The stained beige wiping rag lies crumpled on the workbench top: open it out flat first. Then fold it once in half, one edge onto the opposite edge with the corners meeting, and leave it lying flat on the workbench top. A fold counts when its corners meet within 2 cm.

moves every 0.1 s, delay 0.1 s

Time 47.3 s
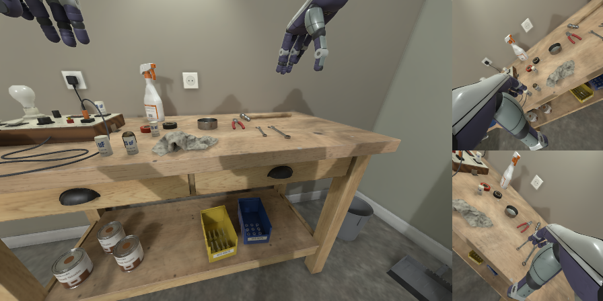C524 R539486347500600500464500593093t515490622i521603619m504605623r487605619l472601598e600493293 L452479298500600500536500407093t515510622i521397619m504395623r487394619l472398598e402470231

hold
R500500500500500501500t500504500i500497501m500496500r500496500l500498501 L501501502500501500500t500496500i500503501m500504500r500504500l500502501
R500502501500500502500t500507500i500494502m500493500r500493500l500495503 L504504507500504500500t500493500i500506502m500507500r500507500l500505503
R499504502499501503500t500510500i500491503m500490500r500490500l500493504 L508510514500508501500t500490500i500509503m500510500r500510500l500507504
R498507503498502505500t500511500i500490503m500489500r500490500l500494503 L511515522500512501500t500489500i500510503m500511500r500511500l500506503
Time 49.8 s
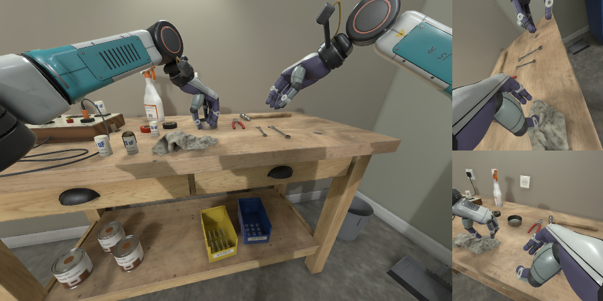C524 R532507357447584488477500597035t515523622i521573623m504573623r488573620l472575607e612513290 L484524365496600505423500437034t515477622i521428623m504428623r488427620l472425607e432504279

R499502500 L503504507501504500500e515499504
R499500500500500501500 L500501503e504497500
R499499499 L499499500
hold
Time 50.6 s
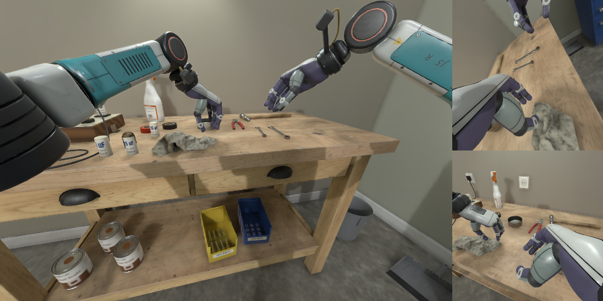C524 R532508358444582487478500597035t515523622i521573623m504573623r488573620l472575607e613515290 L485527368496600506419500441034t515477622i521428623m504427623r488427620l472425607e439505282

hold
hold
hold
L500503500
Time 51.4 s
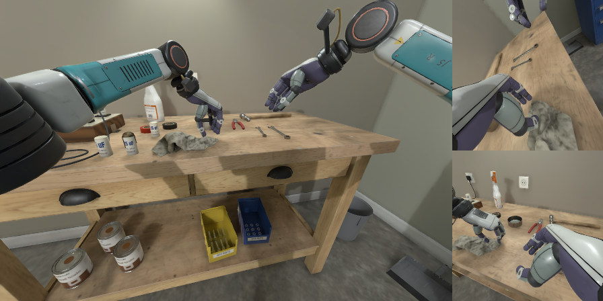C524 R532508358444582487478500598035t515523622i521573623m504573623r488573620l472575607e613515290 L485532368496600506419500441034t515477622i521428623m504427623r488427620l472425607e438506282

L500515500
L501509498
L500505499
hold
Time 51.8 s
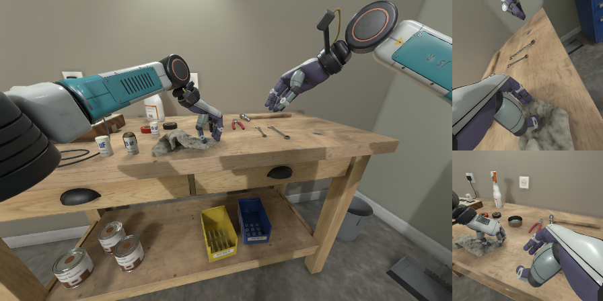C524 R532508358444582487478500598035t515523622i521573623m504573623r488573620l472575607e613515290 L486537369496600506419500441034t514477622i521428623m504427623r488427620l472425607e435509282

L500503502
hold
Lt500498500m500501500r500503500l500506501
Lt499495500i500504500m500505500r500506500l500510501
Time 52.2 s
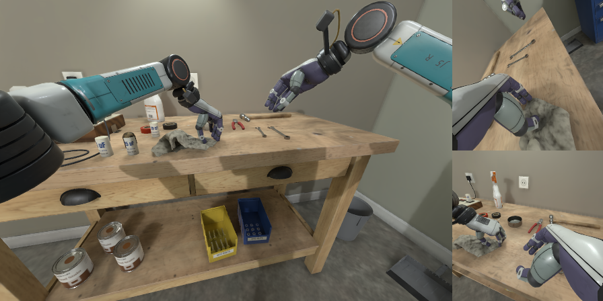C524 R532508358444582487478500598035t515523622i521573623m504573623r488573620l472575607e613515290 L485537369496600506419500441035t516477622i521428623m504427623r488427620l472426607e435510282

L500503499r500506500l500507500
Lt499495500i500504500m500505500r500506500l500501500
R500499499 Lt500495500i500504500m500505500r500506500l500499500
Li500504500m500505500r500506500l500502500
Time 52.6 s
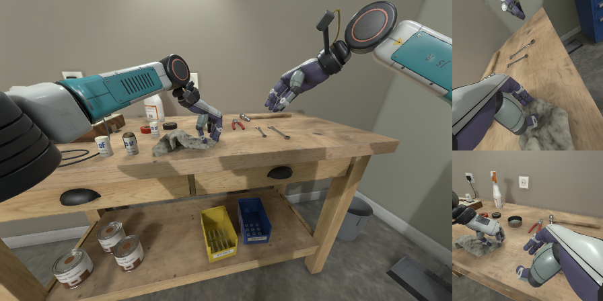C524 R532508358444582487478500598035t515523622i521573623m504573623r488573620l472575607e613515290 L485537369496600506419500441026t514474622i521432623m504433623r488434620l472433608e435509282

Lt501495500i500504500m500505500r500506500l500505500
Lt501495500i500504500m500505500r500506500l500501500
Lt501495500i500505499m500505500r500506500l500502500
Lt501495500i500505499m500505500r500506500l501505500
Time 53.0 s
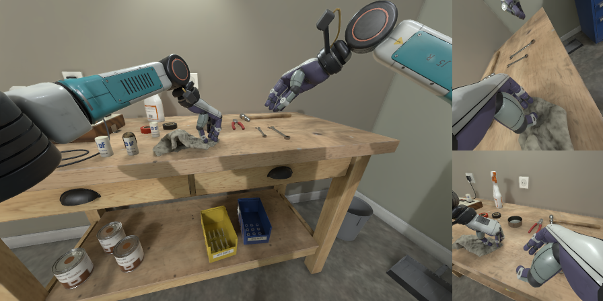C524 R532508358444582487478500598035t515523622i521573623m504573623r488573620l472575607e613515290 L485537369496600506419500441017t514470622i521437623m504439623r488442620l472435608e435509282

Lt501495500m500505500r500506500l501509499
Lt501494500i500501500m500505500r500506500
Lt501494500m500505500r500506500l500506499
Lt501495500m500505500l500503500
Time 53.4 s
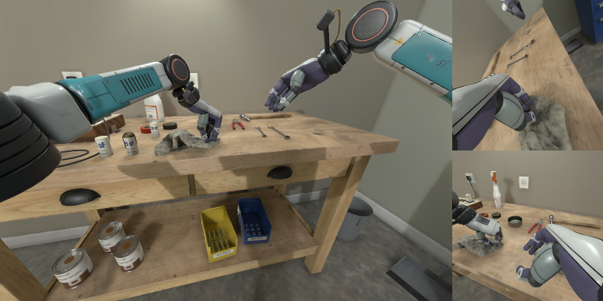C524 R532508358444582487478500598035t515523622i521573623m504573623r488573620l472575607e613515290 L485537369496600506419500441007t514465622i521441622m504445623r488449620l473444607e435509282

Lt501494500i500503499m500505500l500501500
Lt500495500i500504499m500505500l500501500
Lt500495500l500504499
Lt500495500i500498501
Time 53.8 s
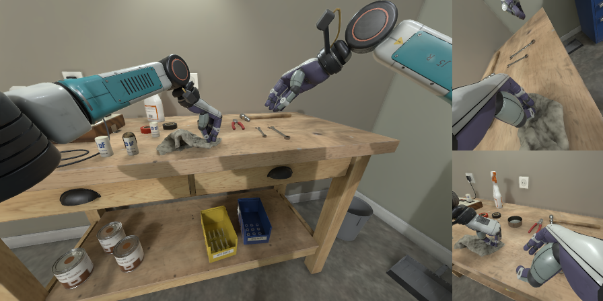C524 R532508358444582487478500598035t515523622i521573623m504573623r488573620l472575607e613515290 L485537369496600506419500441000t514460622i521444621m504451623r488452620l472446607e435509282

Lt501494500i500498501
Lt501494499i500502499l500501500
Lt501494499i500504499
hold
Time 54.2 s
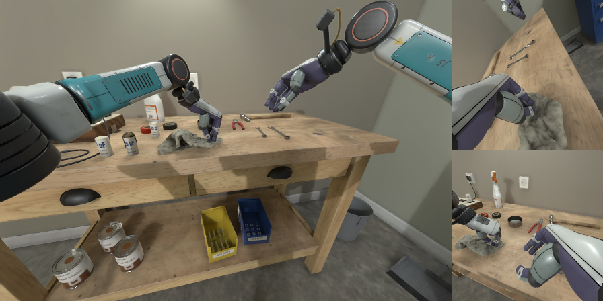C524 R532508358444582487478500598035t515523622i521573623m504573623r488573620l472575607e613515290 L485537369496600506419500441000t514457623i521444621m504450624r488452620l472450606e435509282

Li500496501
Li500499501
Li500503500
hold
Li500505499
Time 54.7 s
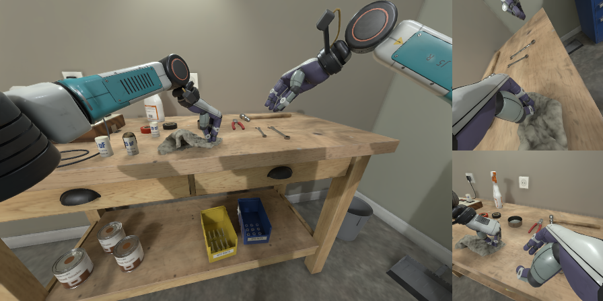C524 R532508358444582487478500598035t515523622i521573623m504573623r488573620l472575607e613515290 L485537369496600506419500441000t515456623i521445621m504450624r488452620l472450606e435509282

Li500505499
hold
Lt501498499i500502500
Lt501492497i499503499m500505498
Lt502487494i499506498m500506497
Lt502483492i499508497m501507496
Lm501506497
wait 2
L500501501
L500499501
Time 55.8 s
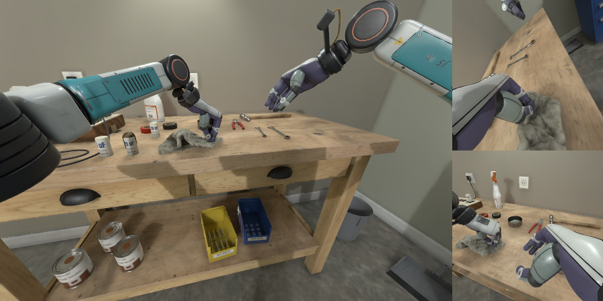C524 R532508358444582487478500598035t515523622i521573623m504573623r488573620l472575607e613515290 L485537369496600506419500441000t514454622i522447621m503451624r488452620l472450606e435510282

L501496501
L502493500500501500500t502486494i499507497
L504491501t502494497i499502500m500499499r499493501l499495501
L505492502499501500500t501509499i500491501m500489500r499486501l498489502
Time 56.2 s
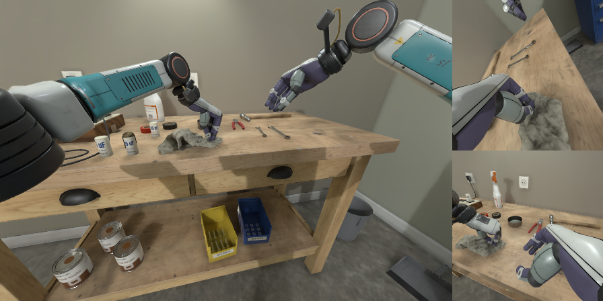C524 R532508358444582487478500598035t515523622i521573623m504573623r488573620l472575607e613515290 L486536369496600506419500442000t514454622i522447621m503451624r488452620l472450606e436509282

L506494503499501501500t501519500i500484502m500484499r500479499l499483502
L506494503499501501500t500519500i500486502m500485500l501483501
L506494503499501501500i500491501m501488500r501491499
L505495502499501500500t500506500m501493500r500496500
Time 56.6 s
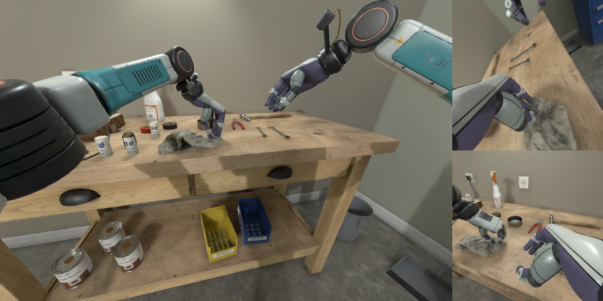C524 R532508358444582487478500598035t515523622i521573623m504573623r488573620l472575607e613515290 L488533370496600504418499443019t515469622i521434623m503437623r487433620l471434608e444507283

L504497501l501498500
L502497501500501500500r500499500
Ll500499500
hold
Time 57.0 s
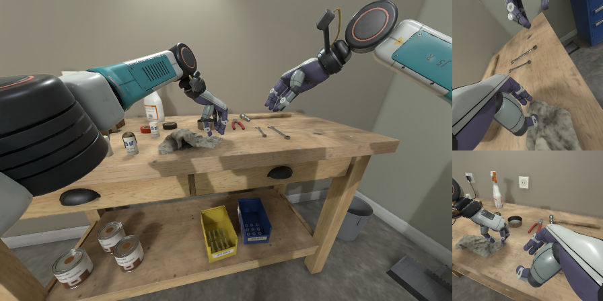C524 R532508358444582487478500598035t515523622i521573623m504573623r488573620l472575607e613515290 L490532371496600503417498444030t515475622i521431623m504430623r487430620l473428608e451506284

hold
hold
hold
L500504499500501500500
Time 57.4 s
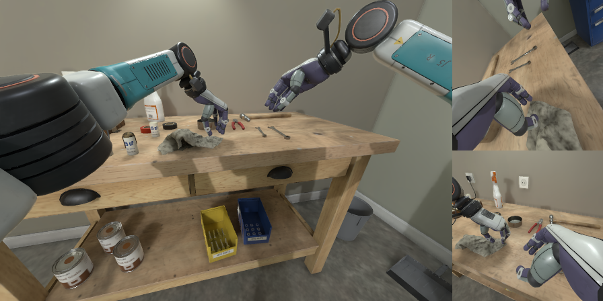C524 R532508358444582487478500598035t515523622i521573623m504573623r488573620l472575607e613515290 L490531371496600503417498444030t515475622i521431623m504430623r487430620l472428608e451506284

L499508499500503500500
L498513499499503500500
L499514498499503499500
L499511498
